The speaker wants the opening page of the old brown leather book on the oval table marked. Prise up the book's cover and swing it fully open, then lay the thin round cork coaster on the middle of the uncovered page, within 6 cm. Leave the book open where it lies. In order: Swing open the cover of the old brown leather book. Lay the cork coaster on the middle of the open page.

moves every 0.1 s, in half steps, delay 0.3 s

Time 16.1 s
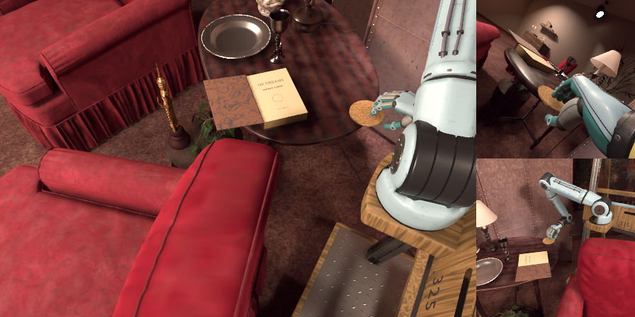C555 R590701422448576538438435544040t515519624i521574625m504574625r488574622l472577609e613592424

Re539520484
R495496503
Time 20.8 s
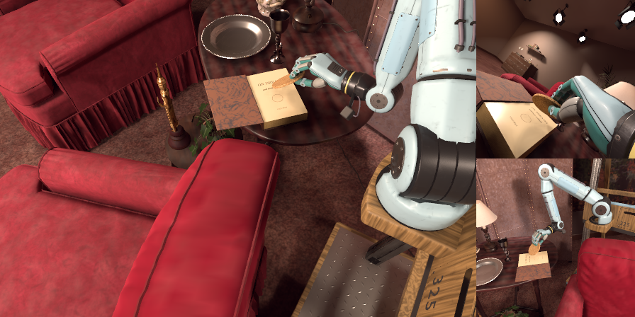C555 R524675440438565544448424538002t516539623i521557625m504555624r488552621l472555609e585570422

hold
hold
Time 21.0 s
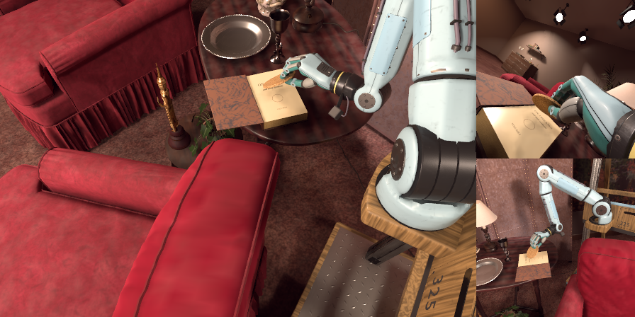C555 R521676441438565544448424538002t516539623i521557625m504555624r488552621l472555609e583571423

R500498498t498508498m501498500r500498499
hold
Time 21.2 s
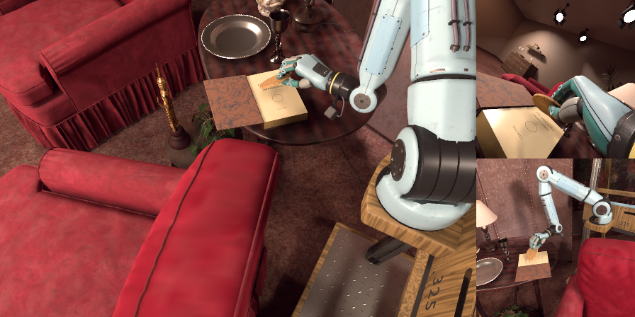C555 R521676441438565544448424538002t516539623i521557625m504555624r488552621l472555609e582572423

hold
R502498500
Rt499510497i499492498m500497499l500499500
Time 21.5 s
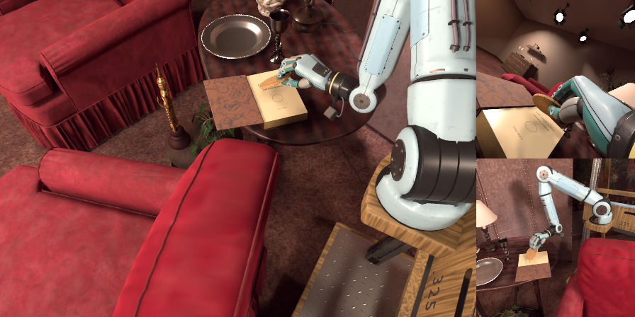C555 R521676441438565544448424538002t515539624i521557624m505555624r488552621l472555609e582572424

hold
R500498498
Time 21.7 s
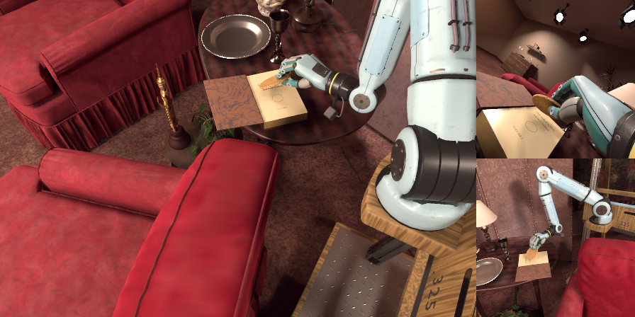C555 R521676441438565544448424538002t515539624i521557624m505555624r488552621l472555609e582572424

hold
hold
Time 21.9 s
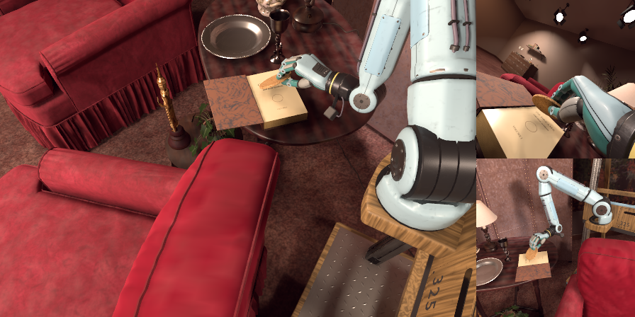C555 R521676441438565544448424538002t515539624i521557625m505555624r488552621l472554609e582572424

R499504498
R496510499
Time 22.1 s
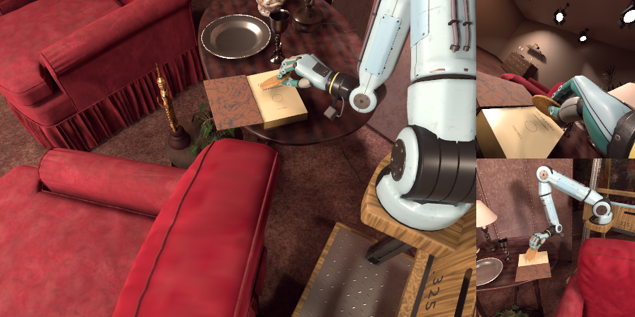C555 R521677441438565544448424538002t515539624i521556625m505555625r488552621l472554609e582572424

R496520499
R497526497
R504528493
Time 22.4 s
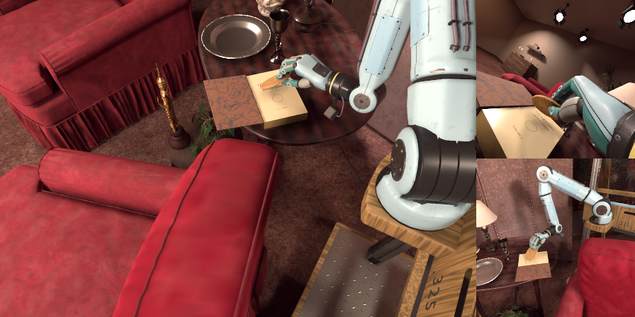C555 R521677441438565544448424538002t515539624i521556625m505555625r488552621l472554609e582573424

R511528490
R513528489
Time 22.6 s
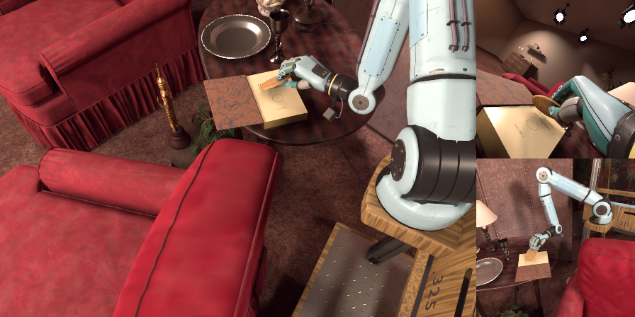C555 R520679441438565545448424538002t515539624i521556625m505555625r488552621l472554609e582575425

R513528489
R511524490
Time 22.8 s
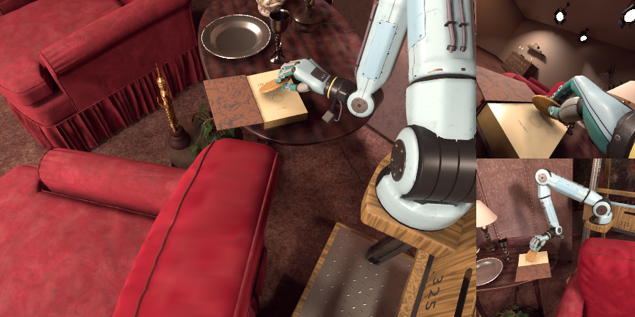C555 R521681441438565544448424538002t515539624i521556625m505555624r488552621l472554609e582578427

R508520494t500512495r500499500
R505512495
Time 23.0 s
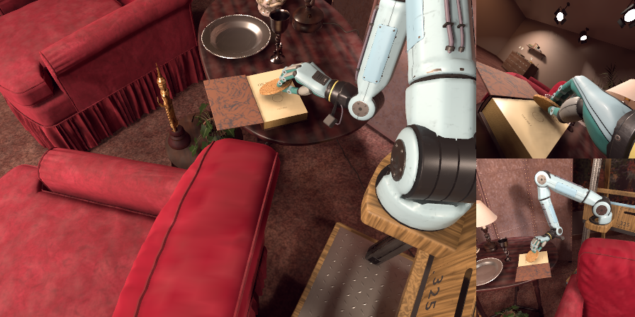C555 R522684440438565545448424538002t515538624i521556625m505555624r488552621l472554609e583581428

hold
hold
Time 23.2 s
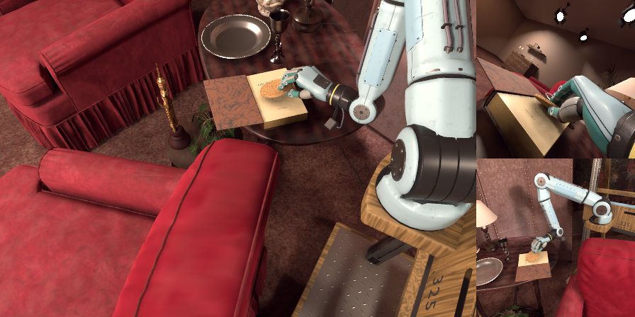C555 R523686439438564545448423538003t515537625i521556625m505555624r488552621l472554609e584583429

hold
R498496500494502492500t501510497i500496498m500497499
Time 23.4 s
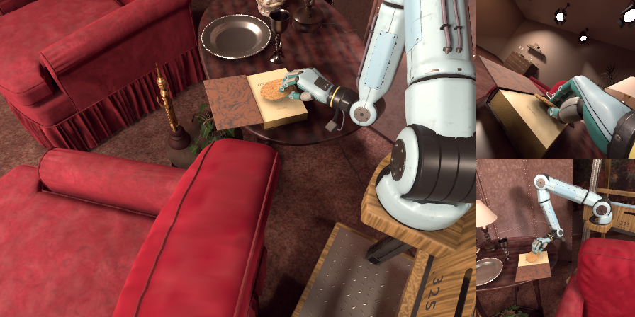C555 R523687439438564545448423538004t515536624i521555625m505555625r487552621l472554609e584584429

R496494501488502483500t500504499i500499500m500499500r500499500
R493492503482500473500t500499500i500501500m500501500r500501500
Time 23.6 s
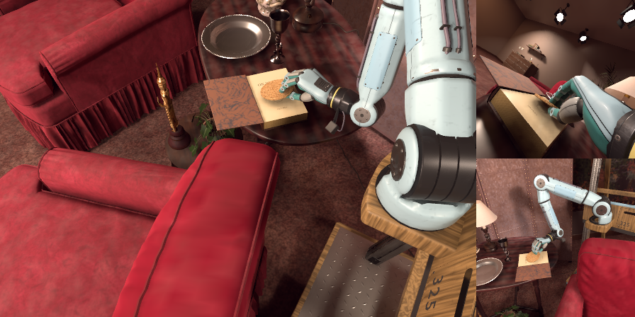C555 R523687439438564545448423538004t514536624i521555625m505555625r487552621l472554609e584585430

R495494503477500468500l500501500
R496494501474500463500
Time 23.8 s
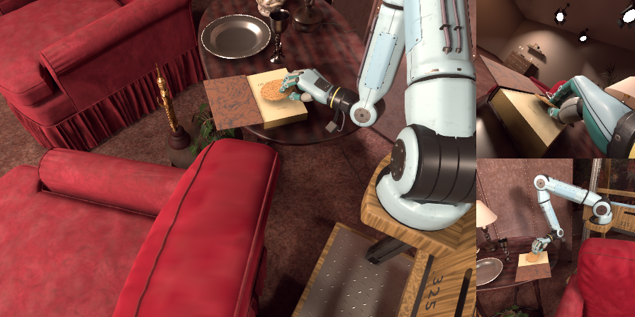C555 R523687439440567544446426540005t515535625i521555625m505556625r487552621l472554609e583582428

R498494500472500463500
R501496496472500461500t500503499i500501500m500500499r500502500l500503500
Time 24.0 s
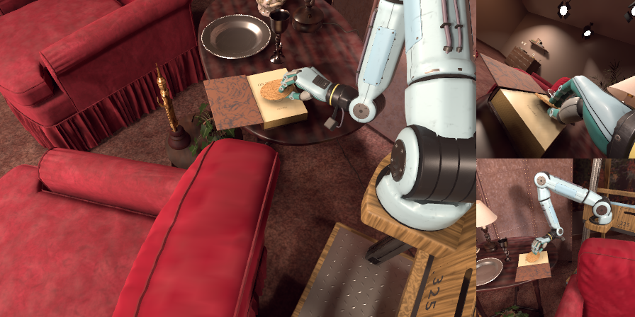C555 R523687439444572541441431543009t515533625i521557625m505557625r487553621l472554609e579575425

R508498494472500461500
R515496487472500461500t500503498i500504500m500502499r500507500l500506500
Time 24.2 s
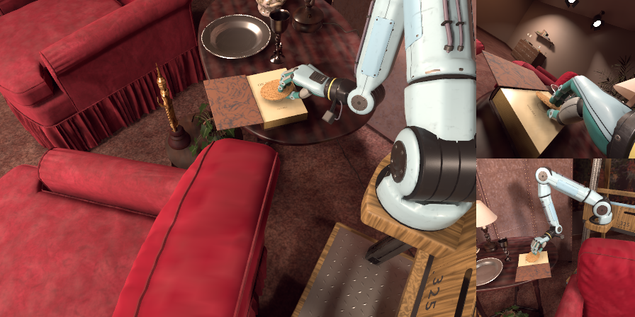C555 R523687439452581535435441547013t515530625i521558625m505559625r487554621l472555609e575567421

R523490483472502463500t500506498i500501499m500499499r500505500l500504500
R520464484478502470500t500503498i500505499m500502499r500508500l500507500
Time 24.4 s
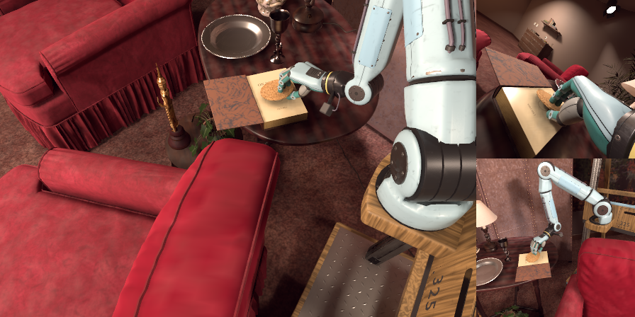C555 R523687439464589527428455552018t515528626i521560626m504562626r487555621l473557609e571560416

R515436487485500478500t500502499i500503500m500501500l500507500
R512410491489500485500t500495500i500506500m500505500r500507500l500508500
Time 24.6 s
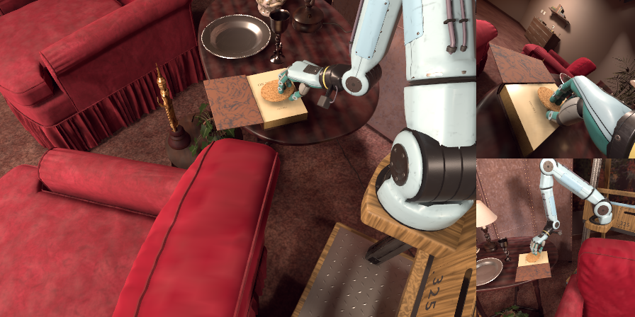C555 R525688437474595519423467555017t515530624i521562625m504562625r487559621l473560609e568553411

R511394490492500490500t500496501i500502501m500503501r500504500l500505500
R512386493496500493500t500493501i500505501m500506501r500505500l500506500
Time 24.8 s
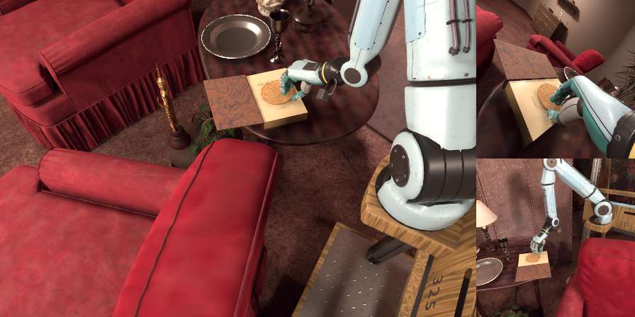C555 R527685436479597515422474557016t515532624i521563625m504563625r487562621l473563609e567546404

R511386490497500495500t500497500i500502500m500502500r500502500l500502500
R510400492t500495500i500504500m500505500r500504500l500505500
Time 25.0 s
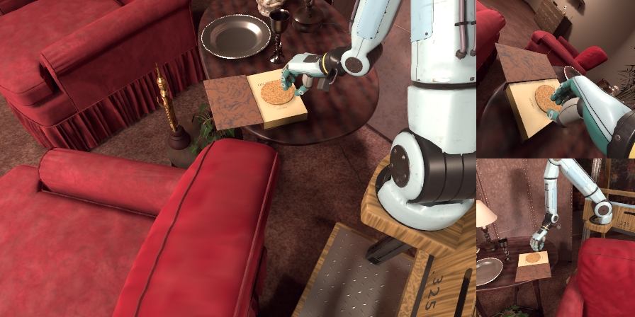C555 R528675435484598512421480558023t515529624i521567625m504566625r487567621l473568609e569538394

R510420494499500498500t500493500i500506500m500506500r500507500l500507500
R507450496t500490500i500510500m500510500r500510500l500510500
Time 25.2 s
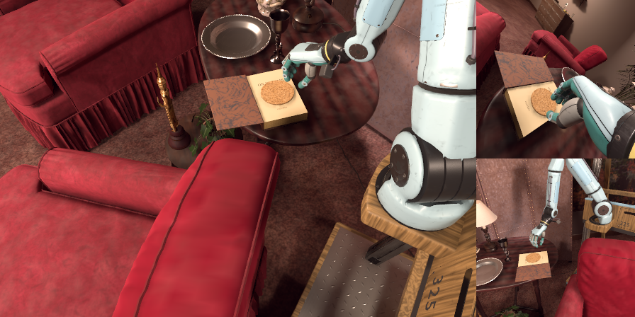C555 R529668435485598511421482558027t515526624i521568626m504568626r487568621l473571609e570531384

Rt500489500i500511500m500511500r500511500l500510500
Rt500489500i500511500m500511500r500511500l500510500
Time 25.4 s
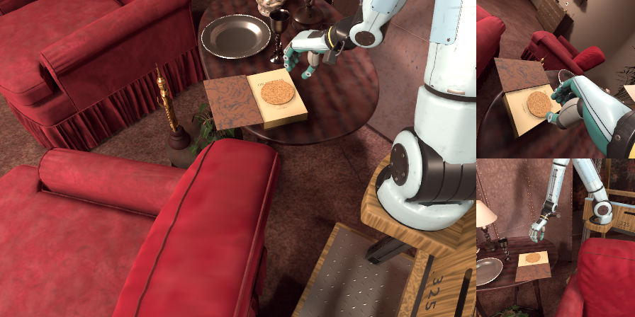C555 R530659434486598510421483558034t515523624i521571625m504572625r487572621l473574609e572527376

Rt500489500i500511500m500511500r500511500l501507500
Rt501488500i500511500m500511500r500511500l501506499
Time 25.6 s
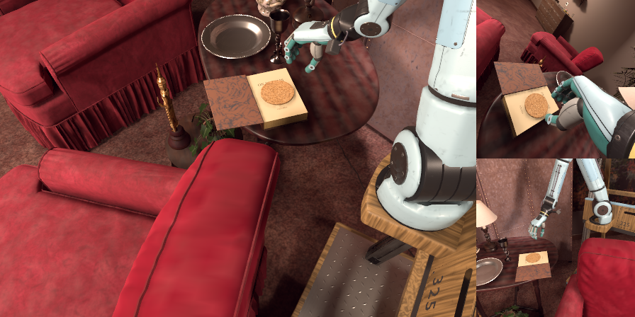C555 R530656434486599510420483558044t515518624i521577625m504576625r487577621l473580610e572526372

Rt501488500i500511500m500511500r500511500l500509497
Rt500488500i500511500m500511500r500510500l499509496
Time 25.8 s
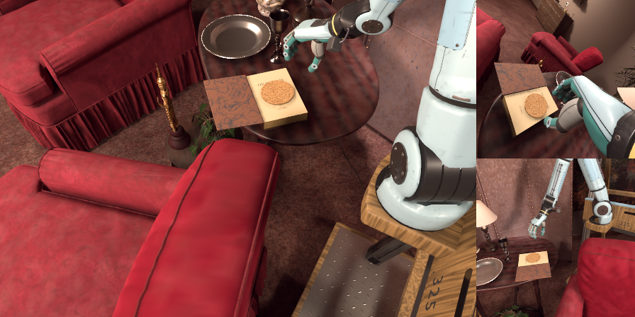C555 R530656434487599510420483558058t514511624i521584626m504583625r487584621l472587610e572525372

Rt500489499m500511500r500509500l500508497
Rt500490499i500509499m500511500r501507500l500507496
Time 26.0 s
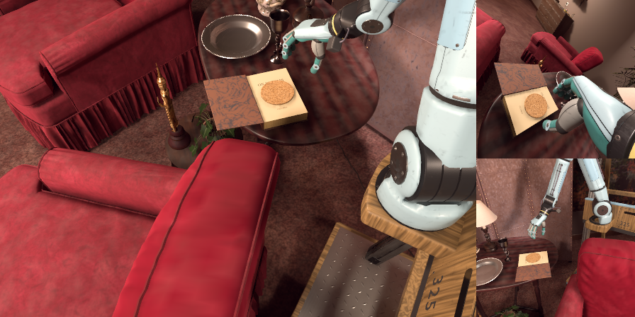C555 R530656434486599510420483558072t515504624i521591626m504591625r487591622l473590609e572525372

Rr500507500l499507496
Rr500505500l499506497
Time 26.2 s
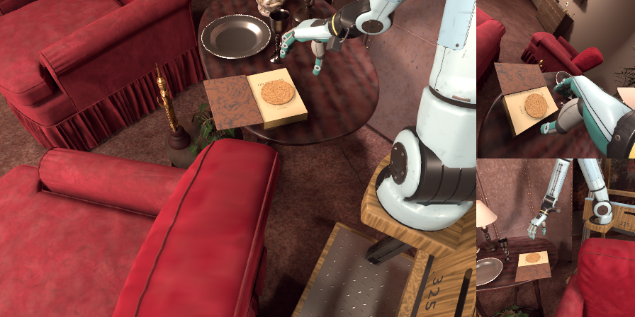C555 R530656434486599510420483558087t515496624i521599626m504598626r487598622l473595607e572525372

Rl499504498
hold
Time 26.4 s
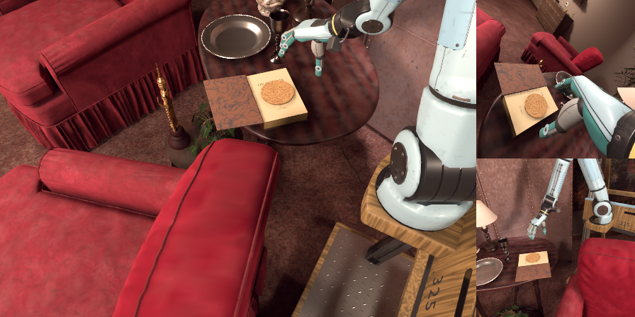C555 R530656434486599510420483558096t515489623i521603625m504605626r488602622l473599605e572526372

hold
hold
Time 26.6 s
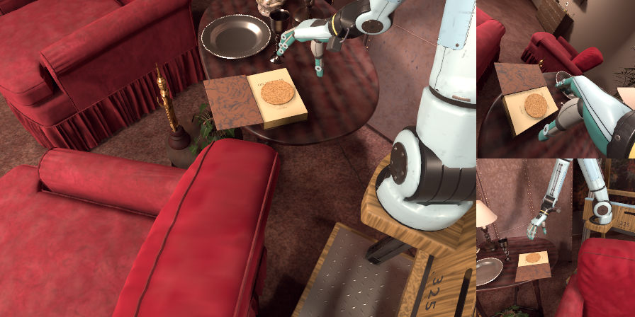C555 R530656434486599510420483558096t515488623i521605624m504606626r487606622l472604602e572526372

hold
hold
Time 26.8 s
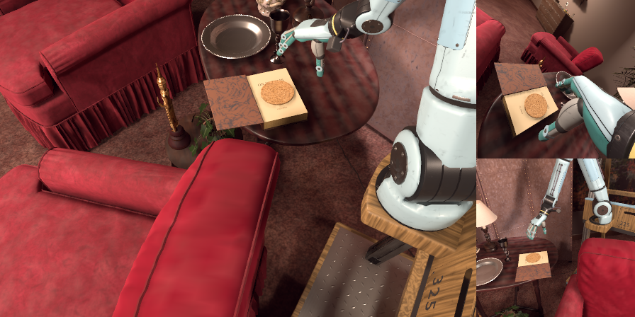C555 R530656434486599510420483558096t515488623i521605624m504607626r487606622l472602603e572526372

hold
hold
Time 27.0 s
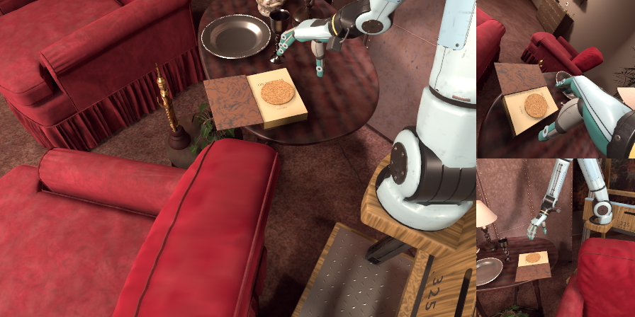C555 R530656434486599510420483558096t515488623i521605624m504607626r487606622l472602604e572526372

hold
hold
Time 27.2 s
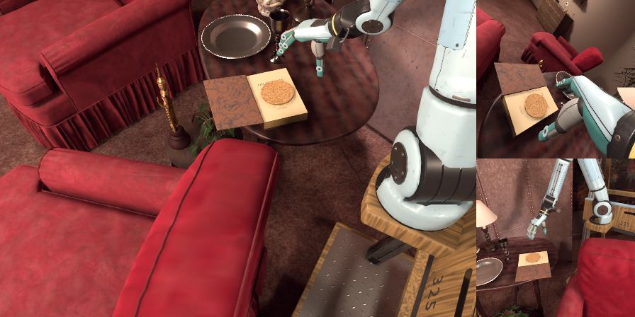C555 R530656434486599510420483558096t515488623i521605624m504607626r487606622l472602604e572526372

hold
hold
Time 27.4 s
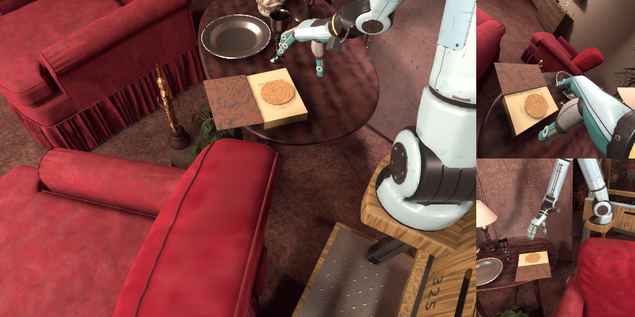C555 R530656434486599510420483558096t515488623i521605624m504607626r487606622l472602603e572526372

hold
hold
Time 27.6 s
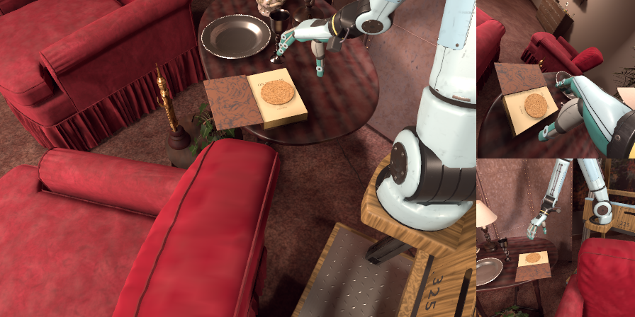C555 R530656434486599510420483558096t515488623i521605624m504607626r487606622l472602603e572526372

done
